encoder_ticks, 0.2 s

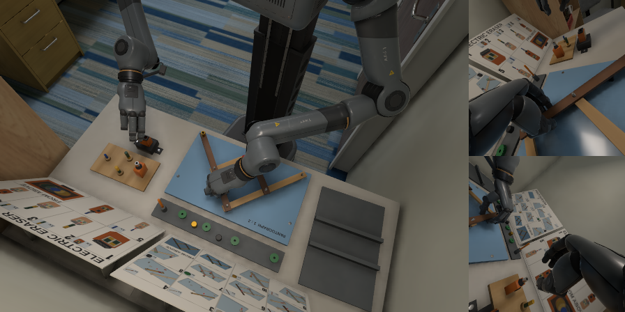R joints 17 62 -56 115 -9 -19 47, 533 -118 990, 46 11 -88, 58 72 39, 30, tips 17 23 123, 26 70 124, 6 70 124, -13 40 67. L joints 5 42 -40 108 33 -45 7, 489 144 864, -1 -5 -100, -79 61 -2, 19, tips 17 -29 124, 25 -64 125, 6 -64 125, -14 -43 56. Torso joints 799. Base. Camera 753 355 1696, -40 -25 -88, -57 82 3
2237,2759,1414,3361,1940,1827,2588,30,17,23,123,26,70,124,6,70,124,-13,40,67,2106,2524,1597,3273,2425,1536,2125,19,17,-29,124,25,-64,125,6,-64,125,-14,-43,56,799,0,0,2048

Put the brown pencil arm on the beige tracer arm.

2236,2759,1415,3361,1940,1827,2588,31,17,23,123,26,70,124,6,71,124,-13,40,67,2106,2527,1599,3280,2426,1532,2127,24,17,-25,124,26,-68,125,6,-67,125,-14,-43,57,799,0,0,2048
